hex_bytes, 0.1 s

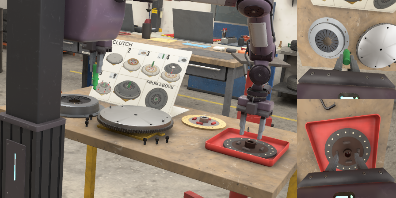R 388 439 1385, 0 100 0, 85 0 -53, 52. L -176 310 1623, 0 100 0, 85 0 -53, 21. Base. Camera 1296, 2 24 97, 100 -9 0

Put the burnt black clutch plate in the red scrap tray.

88971A7BC80080080087C7FB8027FE800800800FFF800800800
